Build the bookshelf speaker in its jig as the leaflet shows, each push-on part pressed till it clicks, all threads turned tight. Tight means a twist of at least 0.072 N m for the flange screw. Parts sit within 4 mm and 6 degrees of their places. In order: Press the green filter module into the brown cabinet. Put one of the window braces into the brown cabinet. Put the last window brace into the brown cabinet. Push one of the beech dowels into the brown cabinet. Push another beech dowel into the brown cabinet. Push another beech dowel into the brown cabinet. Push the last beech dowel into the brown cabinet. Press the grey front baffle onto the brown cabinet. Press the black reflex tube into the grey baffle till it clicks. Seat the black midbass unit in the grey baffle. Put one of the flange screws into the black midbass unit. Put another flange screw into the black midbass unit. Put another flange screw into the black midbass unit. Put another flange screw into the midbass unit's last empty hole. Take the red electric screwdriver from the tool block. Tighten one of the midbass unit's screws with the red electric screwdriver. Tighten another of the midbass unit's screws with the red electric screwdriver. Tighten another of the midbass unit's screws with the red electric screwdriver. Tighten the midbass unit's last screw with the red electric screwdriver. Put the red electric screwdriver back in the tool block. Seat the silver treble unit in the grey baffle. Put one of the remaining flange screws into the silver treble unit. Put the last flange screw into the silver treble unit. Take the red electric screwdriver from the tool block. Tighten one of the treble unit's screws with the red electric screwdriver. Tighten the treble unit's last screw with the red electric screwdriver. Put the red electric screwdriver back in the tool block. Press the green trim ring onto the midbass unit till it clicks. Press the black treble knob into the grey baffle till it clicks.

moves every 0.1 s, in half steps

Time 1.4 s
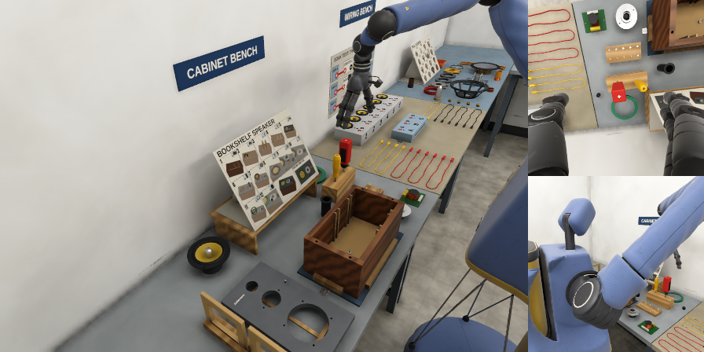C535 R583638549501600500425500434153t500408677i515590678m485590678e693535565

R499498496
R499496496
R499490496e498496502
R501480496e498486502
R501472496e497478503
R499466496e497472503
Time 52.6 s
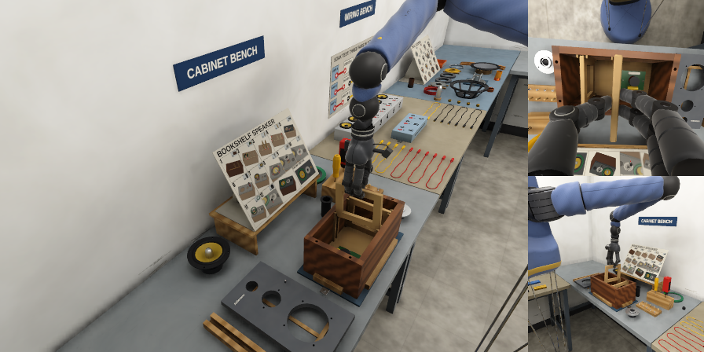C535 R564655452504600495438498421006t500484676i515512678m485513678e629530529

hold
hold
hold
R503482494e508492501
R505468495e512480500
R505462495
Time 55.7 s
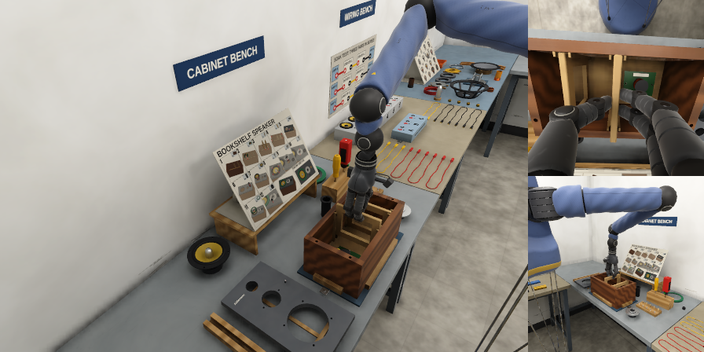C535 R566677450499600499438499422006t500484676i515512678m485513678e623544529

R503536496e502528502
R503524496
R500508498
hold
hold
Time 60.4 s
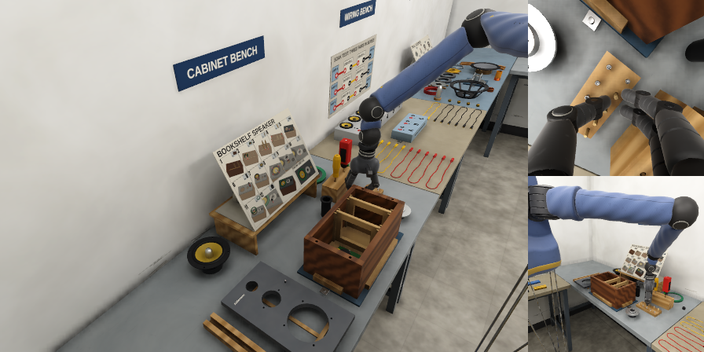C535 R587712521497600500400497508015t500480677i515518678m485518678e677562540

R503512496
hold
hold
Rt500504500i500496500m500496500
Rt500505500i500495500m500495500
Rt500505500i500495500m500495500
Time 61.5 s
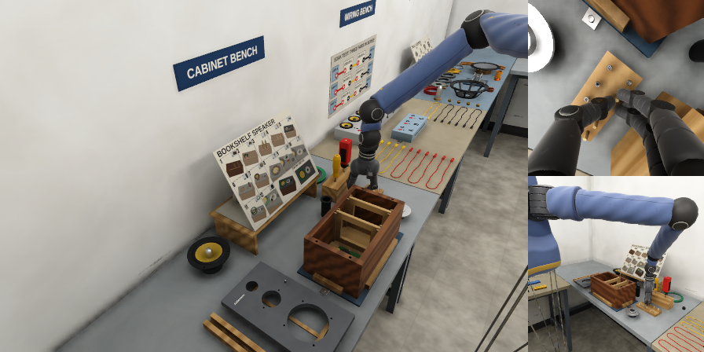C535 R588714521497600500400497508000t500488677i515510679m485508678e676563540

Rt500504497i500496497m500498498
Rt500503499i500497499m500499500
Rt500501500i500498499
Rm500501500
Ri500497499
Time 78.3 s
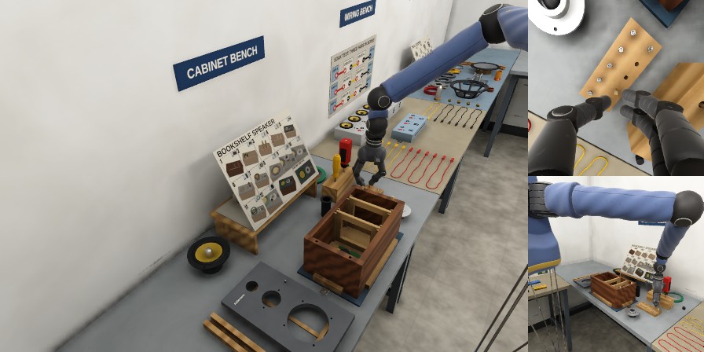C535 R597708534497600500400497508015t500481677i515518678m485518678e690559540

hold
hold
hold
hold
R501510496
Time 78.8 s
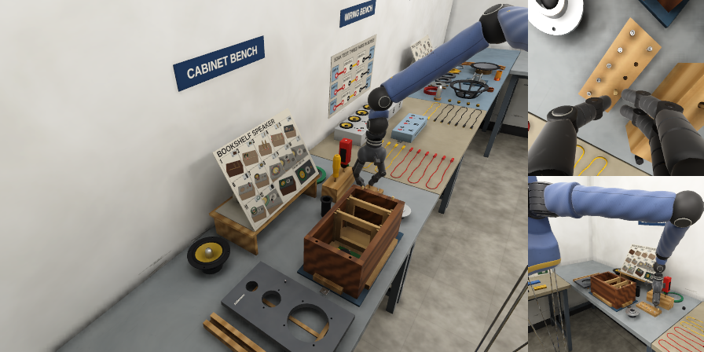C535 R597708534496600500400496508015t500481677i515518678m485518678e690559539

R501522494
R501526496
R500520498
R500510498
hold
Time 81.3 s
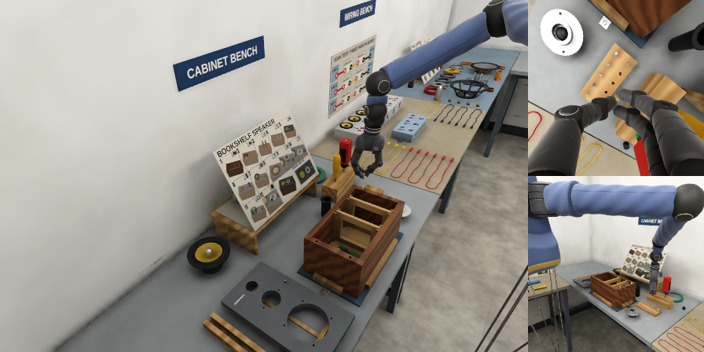C535 R591691528496600500400496507000t500490676i515512678m485506676e690554540

R434438434
R433448428498496498500
R434456422498494500500
R433462417
R435468416498496500500e417488498
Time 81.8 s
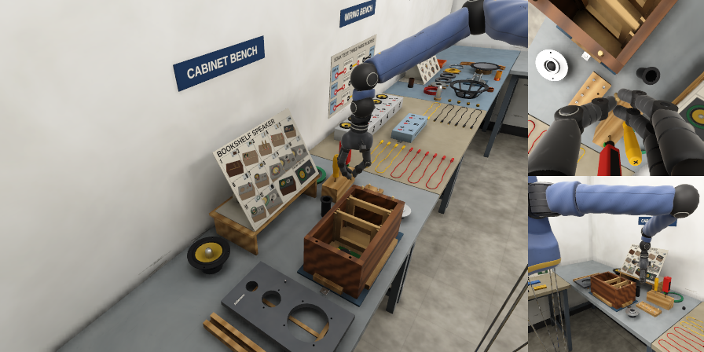C535 R572677507496600499400496503000t500490676i515512678m485506676e673551540

R436472414498496500500e414486493
R436476412498496502500e417490490
R439478408498496502500e419498488
R443478407498496500500e415494485
R445478407498496500500e414494481
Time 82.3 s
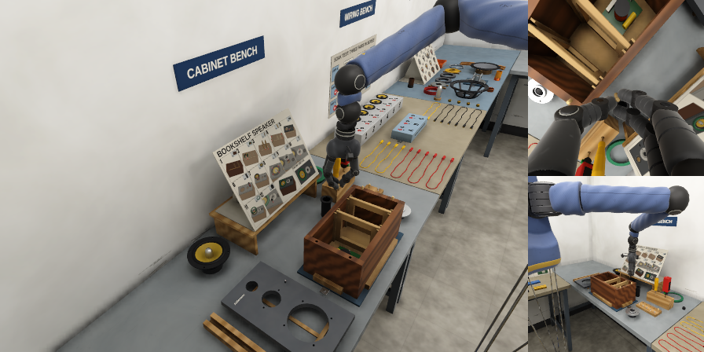C535 R555672484496600497400496500000t500490676i515512678m485506676e648548537

R447480406498494502500e419500478
R449480404e421502476
R452478402498496502500e418498472
R452476400498496502500e418494470
R456480399498496502500e419496466
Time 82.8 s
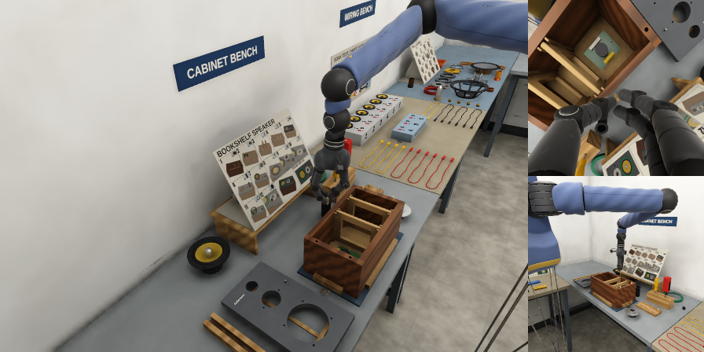C535 R543667461495600496400495496000t500490676i515512678m485506676e625546530

R459482398498496500500
R461484398498496500500
R463492396498496502500
R469506407498496502500e432510460
R478524425498496502500
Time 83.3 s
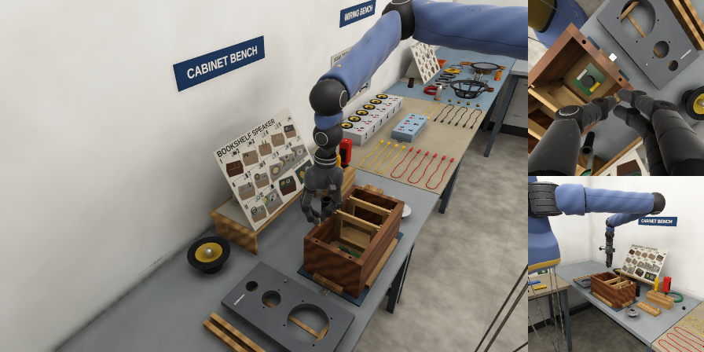C535 R532666433495600494400494492000t500490676i515512678m485506676e602547518

R486538449
R495544473
R499534492
R502514498
hold
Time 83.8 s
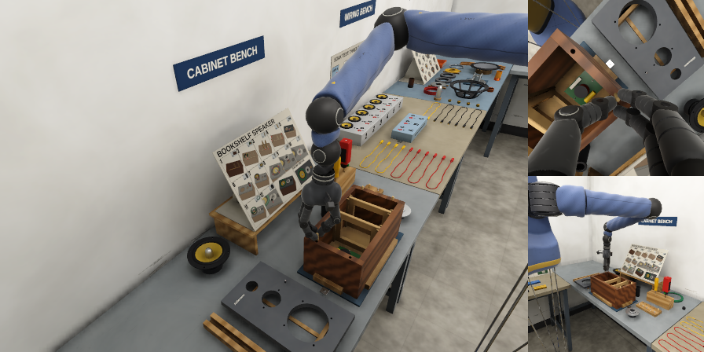C535 R530675428495600494401494491000t500490676i515512678m485506676e597553514

R501498496
hold
R501498496
hold
R500500500
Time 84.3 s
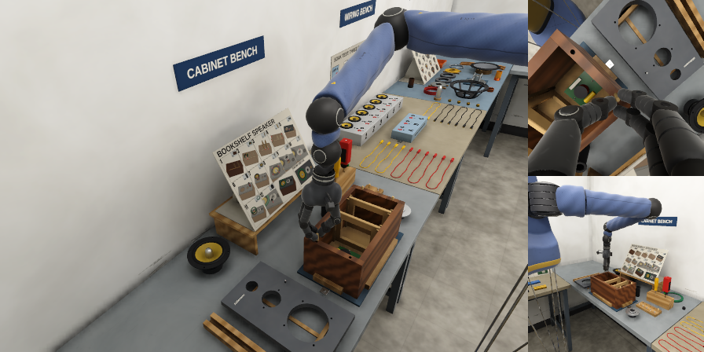C535 R530675428494600494401494491000t500490676i515512678m485506676e597553514

R498504502
hold
hold
hold
R501504496
R500508498
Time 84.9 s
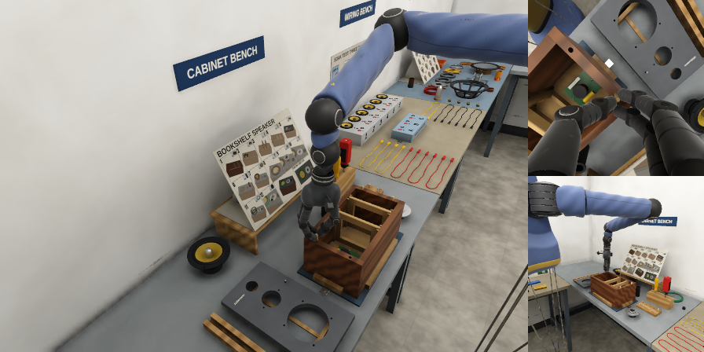C535 R530676429494600494401494491000t500490676i515512678m485506676e597554514

hold
R502500498502500500500t500503499i500494498
hold
hold
R503494496
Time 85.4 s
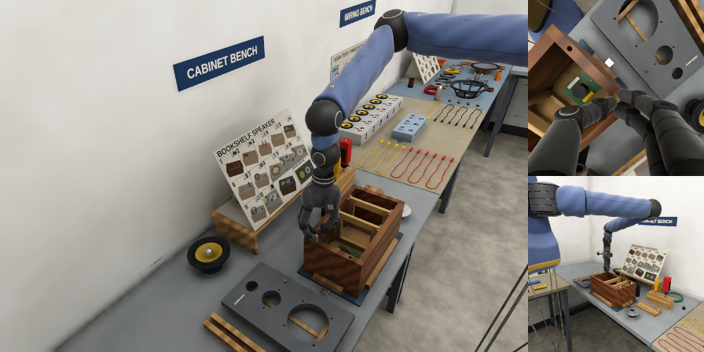C535 R530677429494600494401494491000t500490676i515511678m485506676e596555514

R505490497
R504490499t500502499i500495498
Rt500501500i500496499m500502501
Ri500497499
Rt500501500
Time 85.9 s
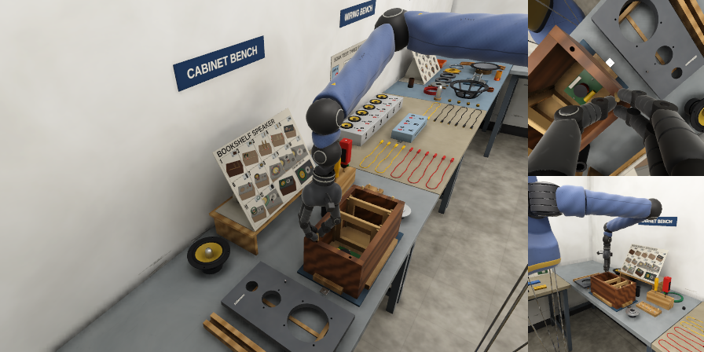C535 R531676429494600494401494491000t500489676i515512678m485507677e597554514

hold
R499498496
R498498498
hold
hold
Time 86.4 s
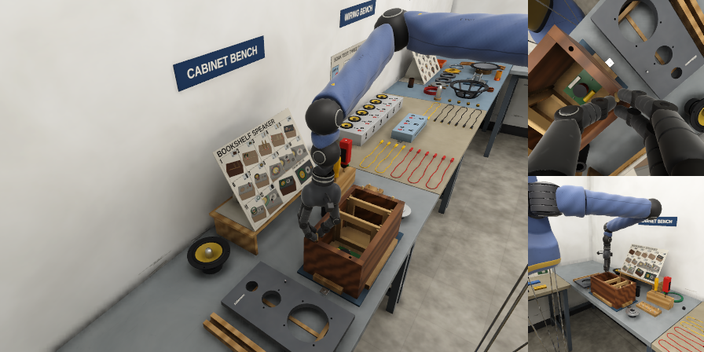C535 R530676429494600494401494491000t500489676i515512678m485508677e597554514

hold
R500502498
R500508498
hold
hold
hold
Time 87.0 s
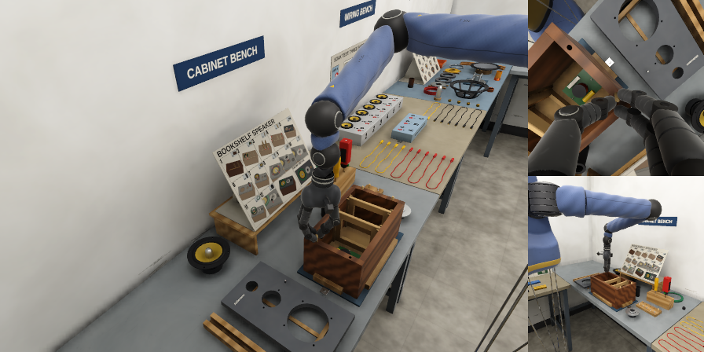C535 R530677429494600494401494491000t500489676i515512678m485508677e597555514

R503504496
R503510496
Re500500500
R500500498
R500498498
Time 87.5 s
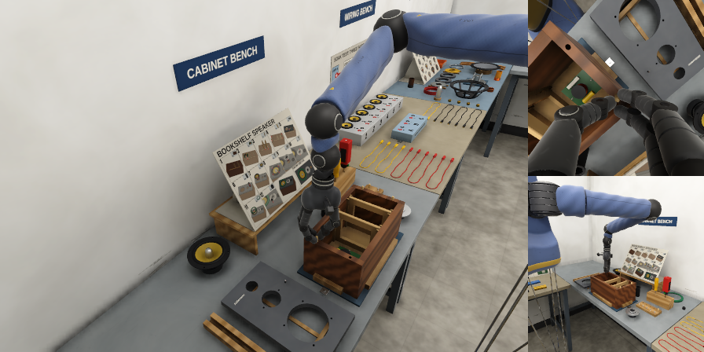C535 R530679429494600494401494491000t500489676i515512678m485507677e596555514

hold
Rt500501500i500498499
Ri500499500
Rt500499500i500501500
Rt500498500i500502500m500502500
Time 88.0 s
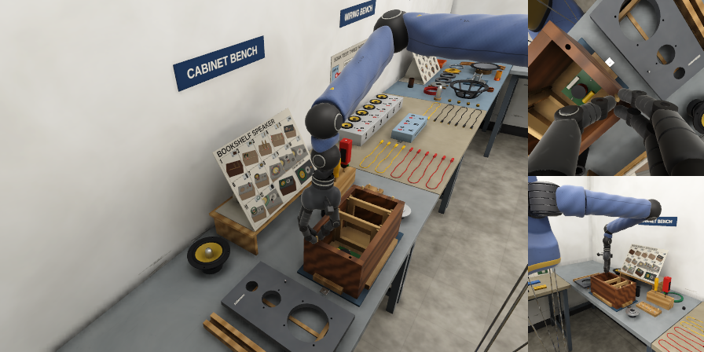C535 R530679429494600494401494491000t500488677i515513678m485507677e596555514

Rt500496500i500503500m500504500
Rt500495500i500504500m500506500
Rt500494500i500505500m500508501
Ri500503500
Rm500505501
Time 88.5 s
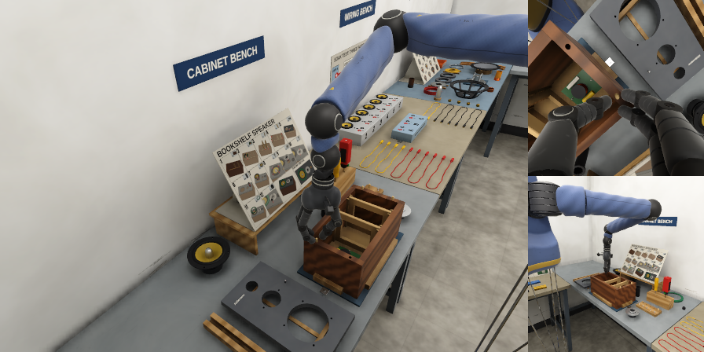C535 R530679429494600494401494491013t500481677i515518678m485516677e596555514

Rt500499500m500504501
Rm500504501
hold
Rm500503501
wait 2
R500472498
R502446502
R509434518m500499500
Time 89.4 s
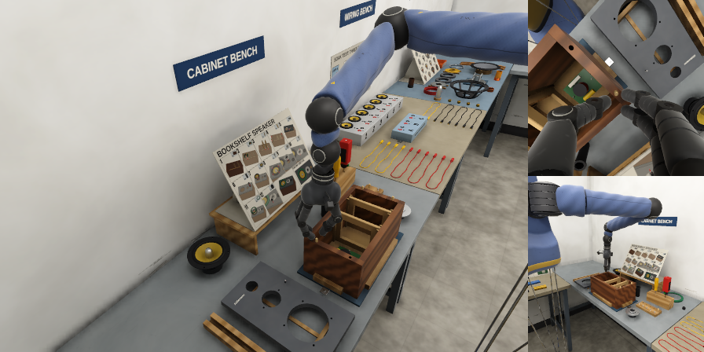C535 R530673430494600494401493491016t500481677i515518678m485520678e597552515

R516438535
R524452563e562468539
R533472583e576474543
R539490594502500498500
R543502595
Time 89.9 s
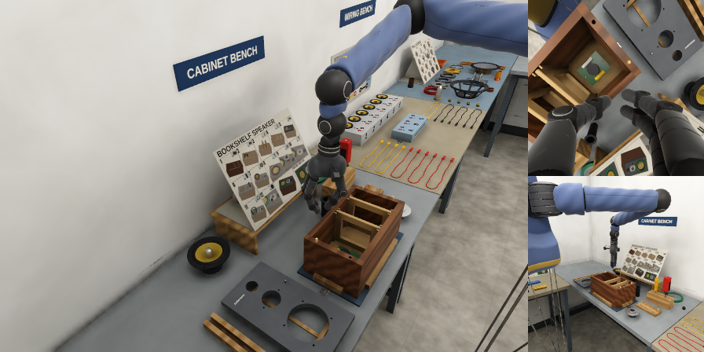C535 R537663448494600495401494491015t500481677i515518678m485518678e614544525

R545512595
R545518595502500498500e587506537
R547520591
R550520590
R554522588502500498500
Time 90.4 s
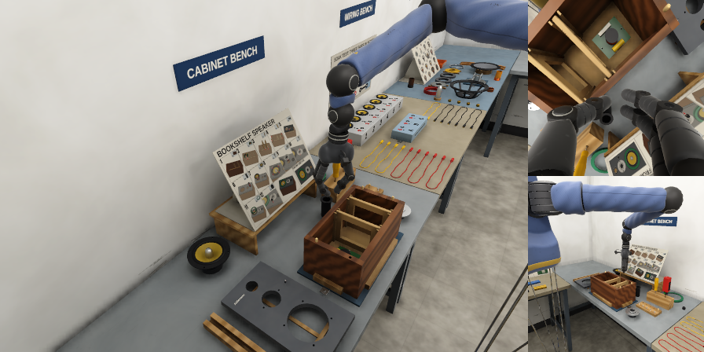C535 R549669474495600495401495491015t500481677i515518678m485518678e638547534

R554520588e585506523
R556520587e580504516
R556520585504500501500
R561522583
R563520584
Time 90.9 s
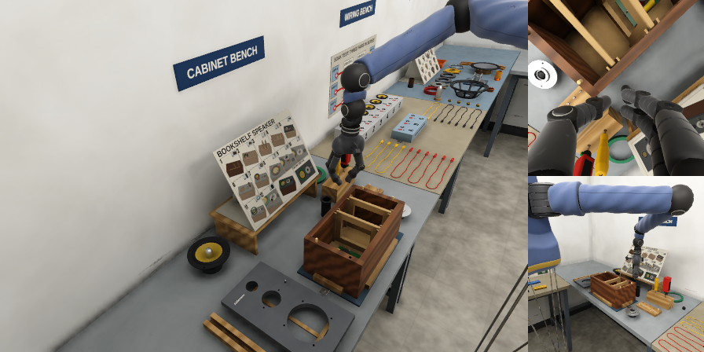C535 R563674495495600497401495491015t500481677i515518678m485518678e661549539

R565520582502500498500e581506510
R565520580e574506507
R566520578e575508503
R568524577502500498500e573508500
R568528575
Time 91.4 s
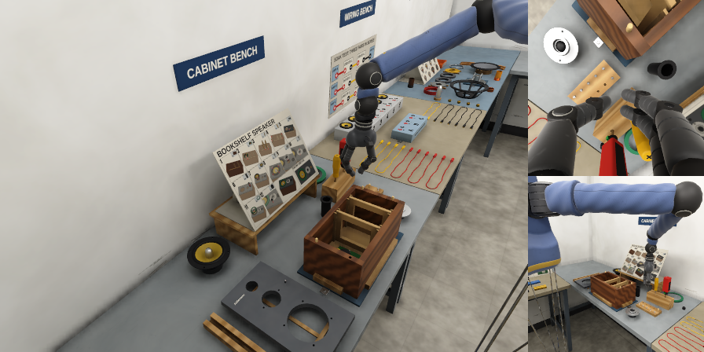C535 R580681518496600497401496491015t500481677i515518678m485518678e682551540

R569534571504500501500
R569542569
R567552560
R554566550502502498500e521514497
R541576535
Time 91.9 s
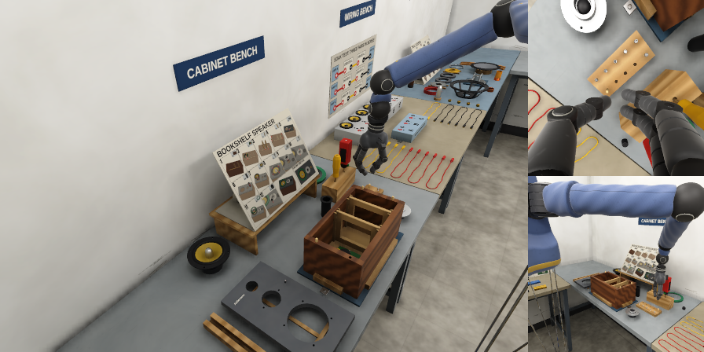C535 R599695538496600499400496491015t500481677i515518678m485518678e696555539

R523570520
R511556506
R502528498
hold
R503496496
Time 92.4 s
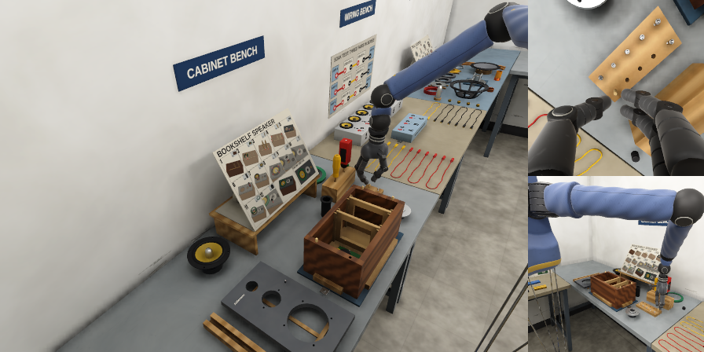C535 R602708541497600499400497491015t500481677i515518678m485518678e694558539

hold
R501498496
R501508496
R500520498
R500524498
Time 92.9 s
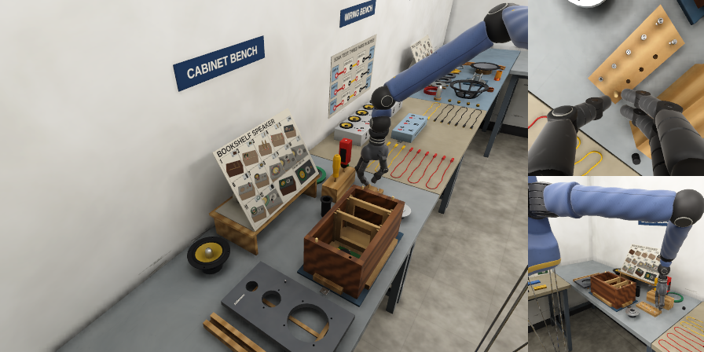C535 R602710540497600499400497491015t500481677i515518678m485518678e693559539

R500520498
R503512496
hold
hold
Rt500504500i500496500m500495500
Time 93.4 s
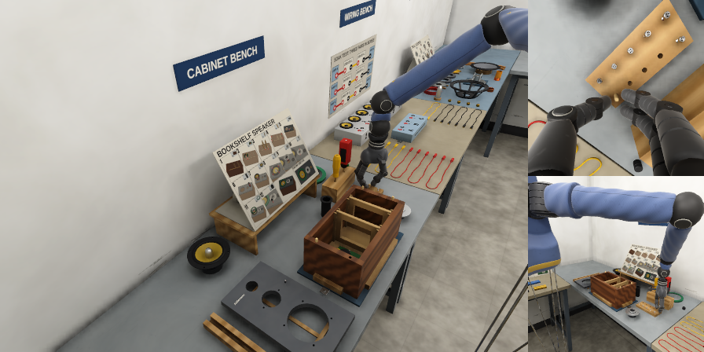C535 R602714540497600499400497491015t500481677i515518678m485518678e692561539

Rt500505500i500495500
Rt500505500i500495500m500494500
Rt500505500i500495500m500494500
Rt500505500i500495500m500494500
Rt500505500i500495500m500495500
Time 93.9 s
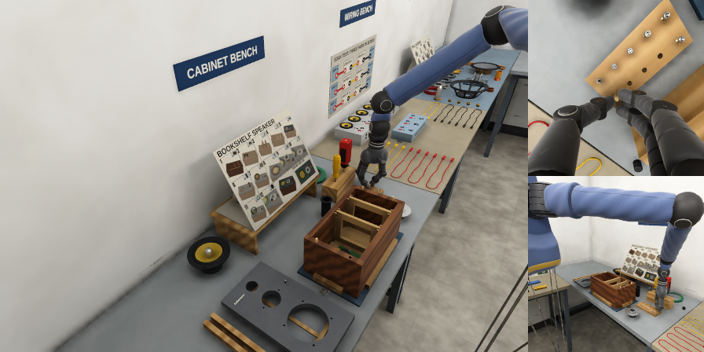C535 R602714540497600499400497491000t500488677i515512679m485510678e692561539

Rt500501499i500498499m500499499
Rt500504497i500496497m500498498
Rt500505497i500495497m500498498
Rm500497499
Ri500494498
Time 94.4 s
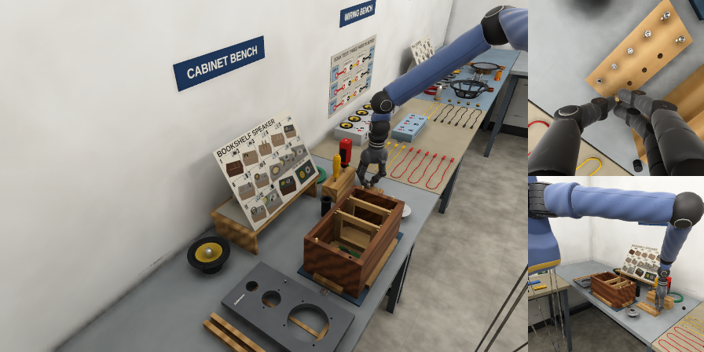C535 R602714540497600499400497491000t500490676i515511678m485506676e692561539

hold
hold
R500476498
R500456498
R499436494e518478499
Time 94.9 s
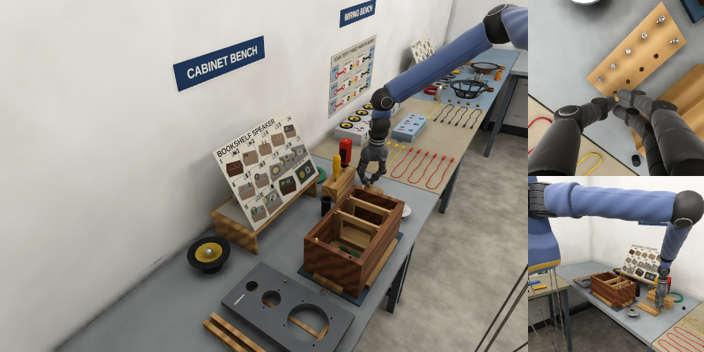C535 R602711541496600499400496491000t500490676i515511678m485505677e694559539

R498422486e518472499
R491410472500498500500
R485406457
R478410439498498498500
R472420426498496498500
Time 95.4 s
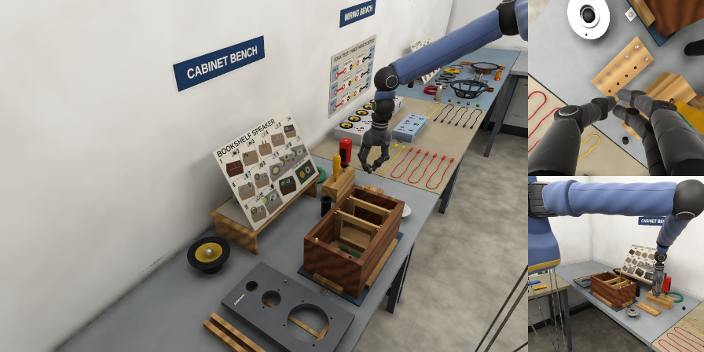C535 R599687532496600499401496490000t500490676i515511678m485505677e699553539

R466434415
R463444408498496500500
R462454402
R462460400498496500500
R461468398498496500500
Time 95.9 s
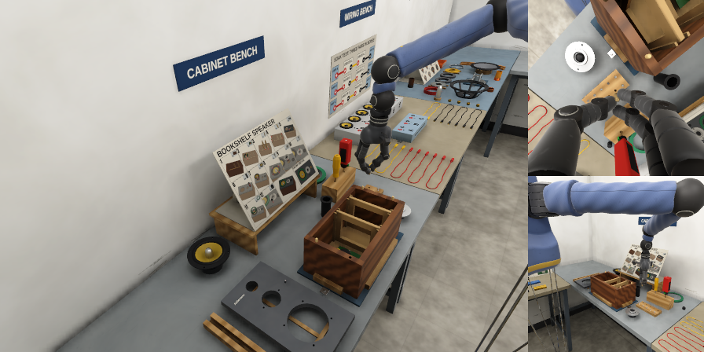C535 R589673508496600499401495487000t500490676i515511678m485505677e689551540

R461472396496496499500
R461476396496496499500
R461478396498496500500
R461484396498496500500
R459486394498496500500
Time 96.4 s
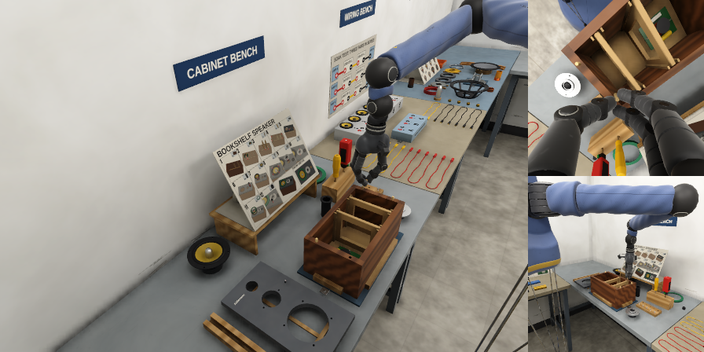C535 R579668482496600497402495483000t500490676i515511678m485505677e668551540

R461488394498496500500
R461488394498494500500
R459488396
R461488394498496502500
R461488394496496501500
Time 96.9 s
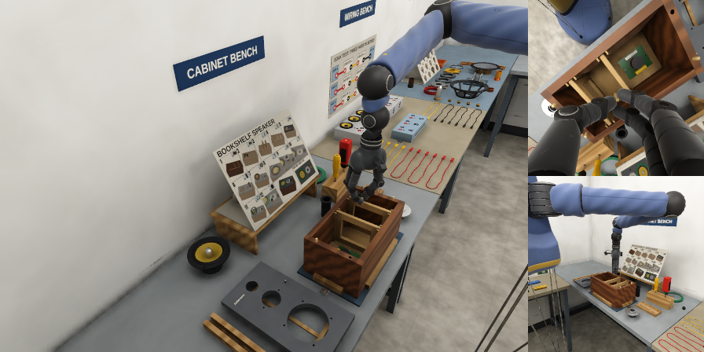C535 R568665454496600496402495480000t500490676i515511678m485505677e639552535

R461488396496496501500
R461488394498496500500
R459490394498496500500
R459496396498496502500
R462506400498496502500
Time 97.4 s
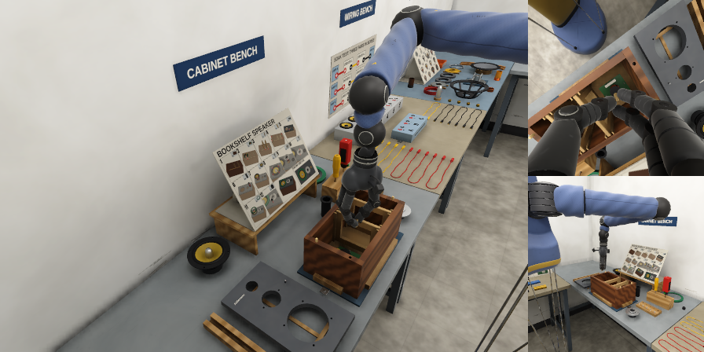C535 R558663429496600494403495476000t500490676i515511678m485505677e610555523

R470522416498496502500e407446441
R479538435
R486542461500498502500
R499546484
R501526496
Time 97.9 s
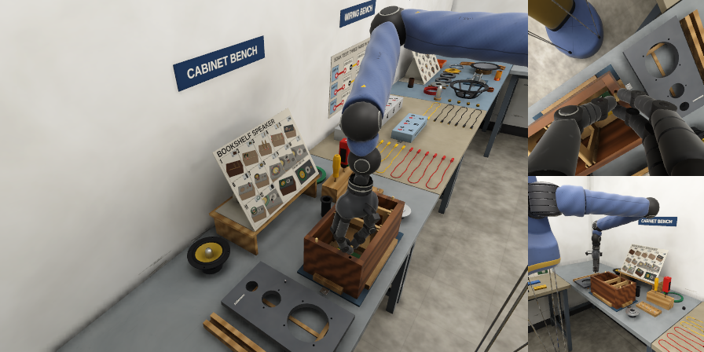C535 R551672412496600494404494474000t500490676i515511678m485505677e593553512

R502508498
hold
hold
hold
hold
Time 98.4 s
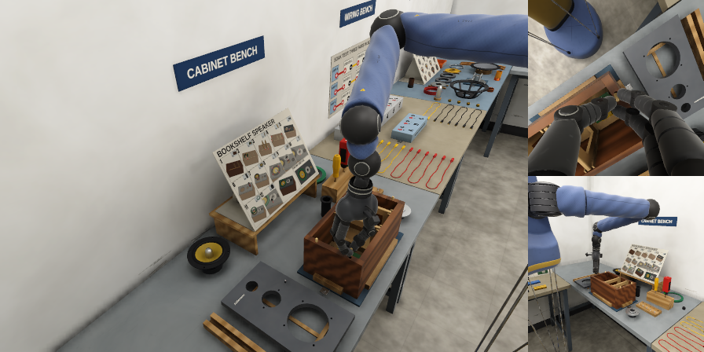C535 R551675412495600493404494474000t500490676i515511678m485505677e593554512

R499502496
R499506496
hold
R501498496
hold
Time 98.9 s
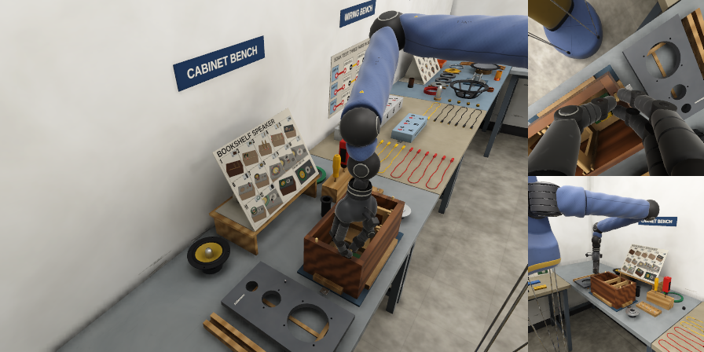C535 R551676412495600493404494474000t500490676i515511678m485505677e593555511

R501498496
hold
hold
R500502498t500503499i500493497
R502508498
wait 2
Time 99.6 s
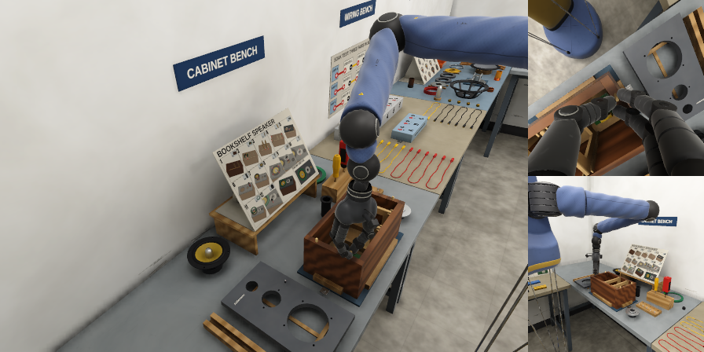C535 R551677412495600493404494474000t500489676i515511678m485505677e593556511

R501498496
hold
hold
hold
R500502498
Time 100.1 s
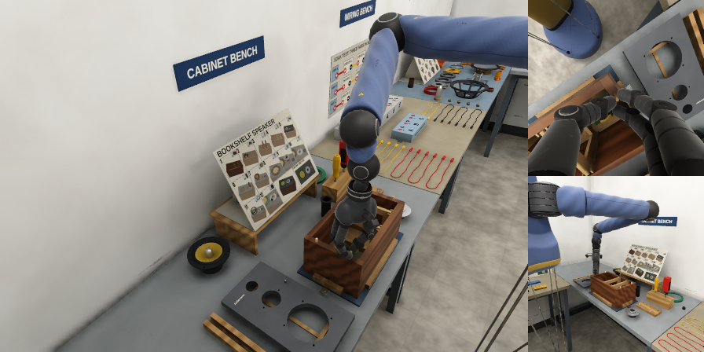C535 R551677412495600493404494474000t500489676i515511678m485505677e593556511

R500506498
hold
hold
hold
Rt500502500i500497499
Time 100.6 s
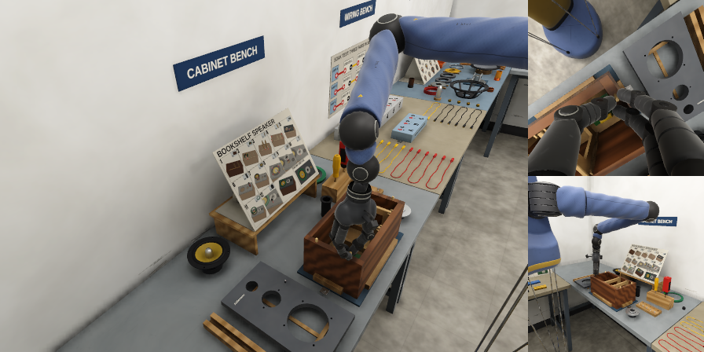C535 R551678412495600493404494474000t500489676i515511678m485505677e593557511

Rt500501500i500499500
Rt500499500i500502500m500502500
Rt500497499i500503499m500503500
Rt500496499i500504499m500505500
Rt500493500i500506500m500509501
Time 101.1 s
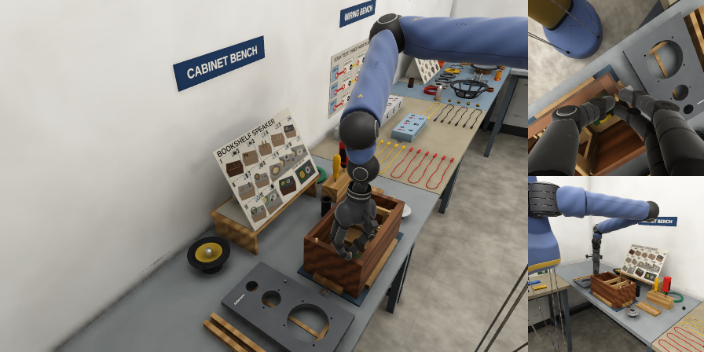C535 R551678412495600493404494474001t500487676i515513677m485507676e593557511

Ri500504501m500509501
Rm500507501
Rm500504501
hold
hold
Rm500501500
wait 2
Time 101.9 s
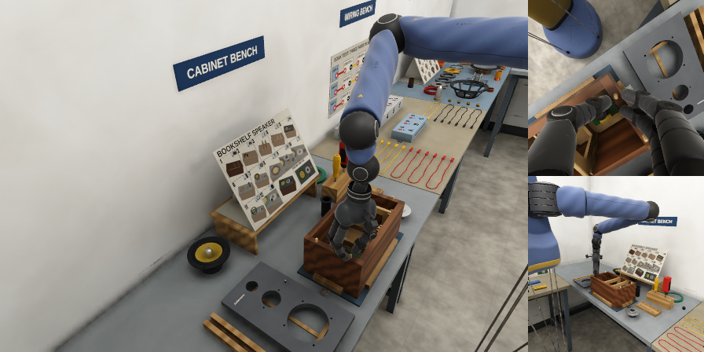C535 R551678412495600493404494474015t500481676i515518678m485518678e593557511

R499474496500496500500t500491500i500509500m500509500e502480500
R495452493502490500500t500483500i500517500m500517500e498462502
R482450489502476500500t500481500i500519500m500519500e489460494
R470466485504460501500
R457484480506444503500
